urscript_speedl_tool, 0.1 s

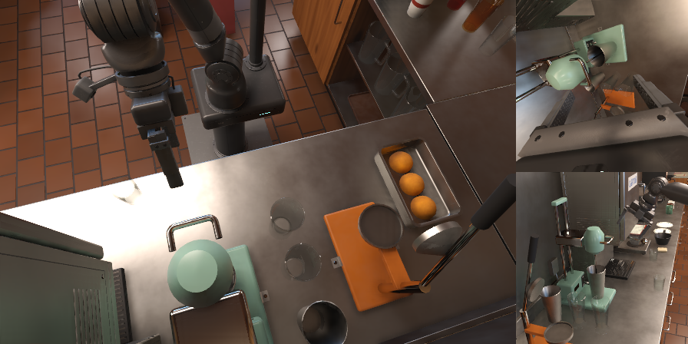R -123 461 209, 15 85 -50, -24 52 82, 110. Camera 1808, 3 93 38, 100 -4 0

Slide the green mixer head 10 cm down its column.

halt
